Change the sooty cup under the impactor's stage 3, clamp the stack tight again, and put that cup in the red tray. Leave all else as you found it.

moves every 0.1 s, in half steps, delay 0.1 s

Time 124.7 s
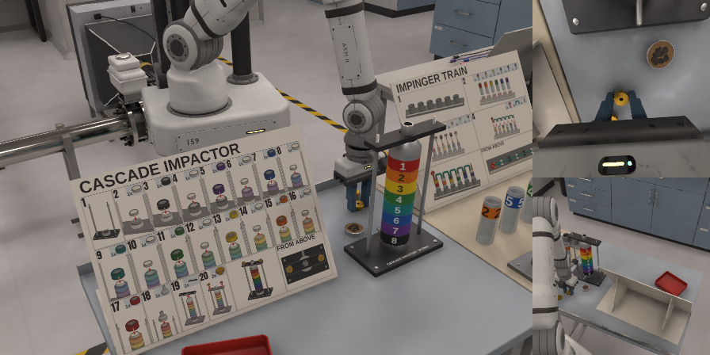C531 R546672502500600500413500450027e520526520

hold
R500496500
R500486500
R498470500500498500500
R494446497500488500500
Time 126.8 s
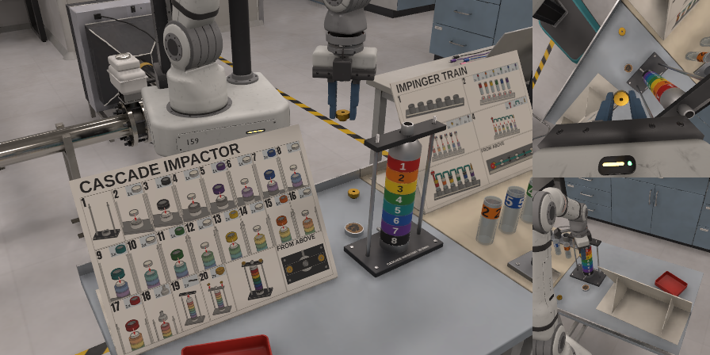C531 R533605481500600500599500483027e479495537

R532472420500406500500
R543488416498428500500
R546496419498454500500
R537500437498476500500
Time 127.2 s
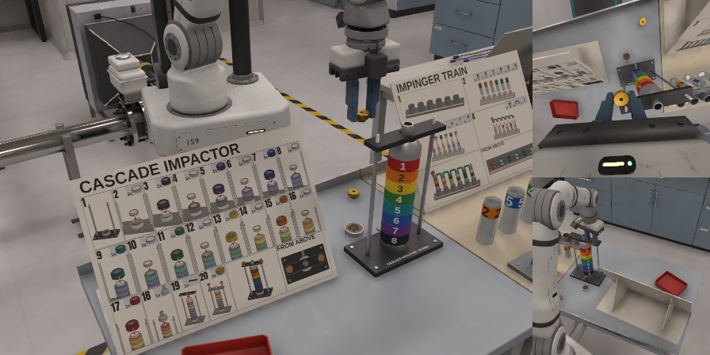C531 R540600464500600500591500541027e483499528

R525500458
R512498480
hold
hold
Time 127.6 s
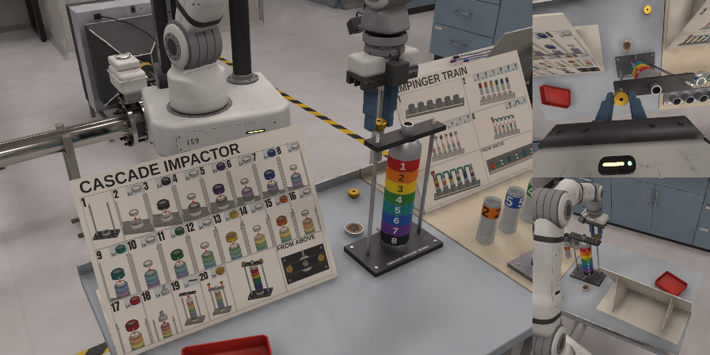C531 R544600456500600500588500547027e489504521

R500500502
R500502502
R500510500
R500518500
R500522500
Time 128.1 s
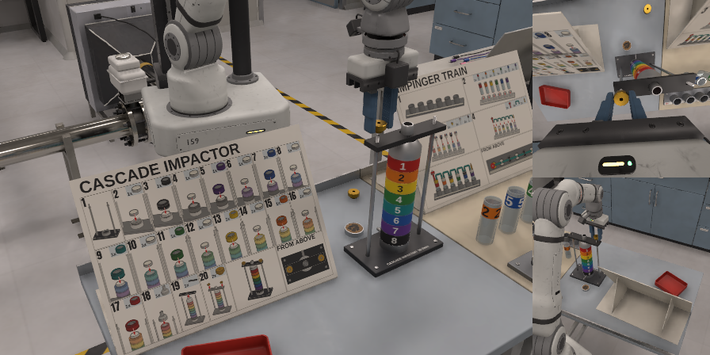C531 R544602456500600500588500547027e489504521

R500520500
R500512500
hold
hold
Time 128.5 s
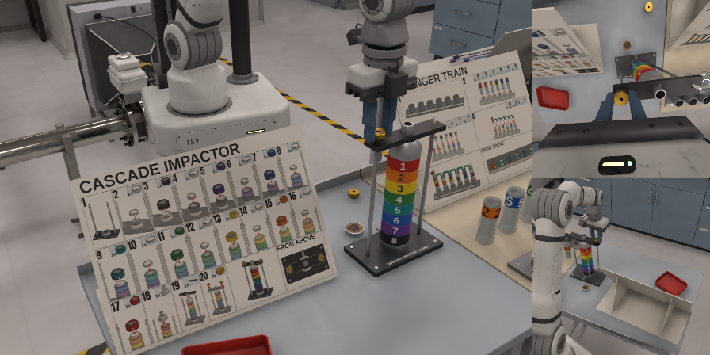C531 R544605456500600500588500547027e490505520

R500500500500550500500
R500500500502600500500
R500500500502622498500
R500500500500624498500
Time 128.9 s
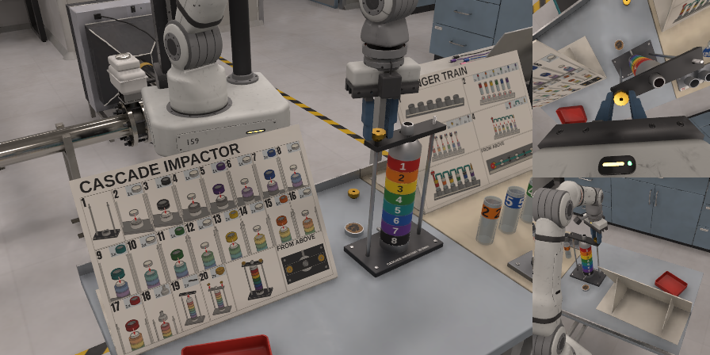C531 R544605456500600500600500503027e490505520

R500500500500624498500
R500500500500624498500
R500500500500624498500
R500500500500626498500
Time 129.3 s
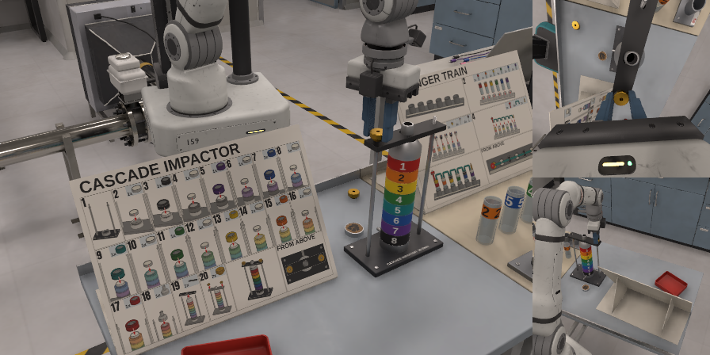C531 R544605456500600500565500424027e490505520

R500500500500626498500
R500500500500624498500
R500500500500624498500
R500500500500624498500
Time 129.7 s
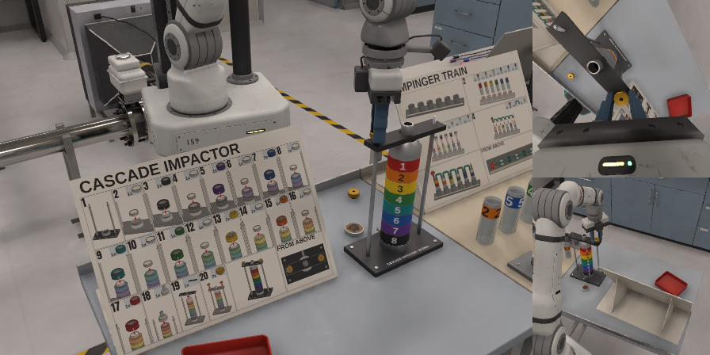C531 R544605456500600500481500402027e490505520

R500500500500624498500
R500500500500624498500
R500500500502624498500
R500500500502626498500
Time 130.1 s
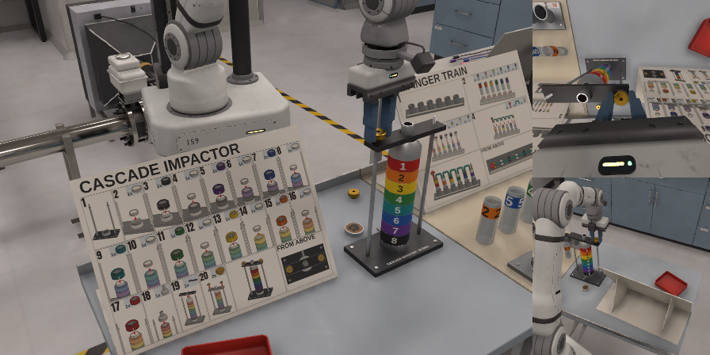C531 R544605456500600499412499453027e490505520

R500500500502626498500
R500500500500624498500
R500500500500624498500
R500500500500624498500
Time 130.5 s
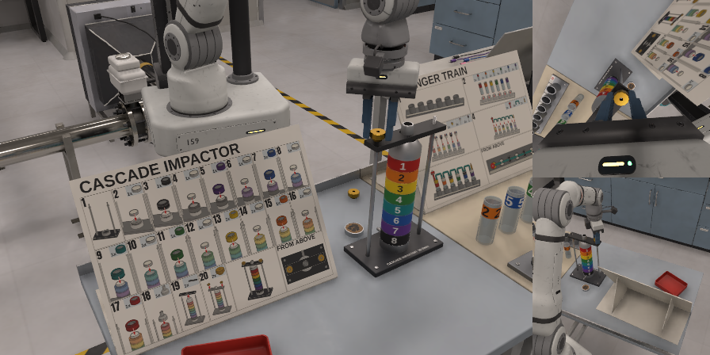C531 R544605456499600500408499540027e490505520

R500500500500624498500
R500500500500624498500
R500500500500626498500
R500500500498626498500
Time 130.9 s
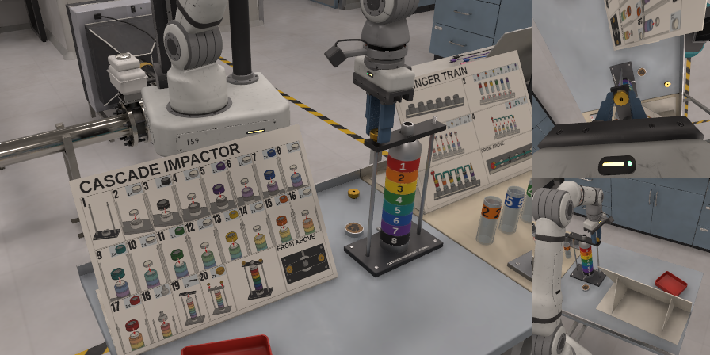C531 R544606456499600501474499597027e490505520

R500500500498624498500
R500500500500616498500
R500500500500574500500
R500500500500530500500
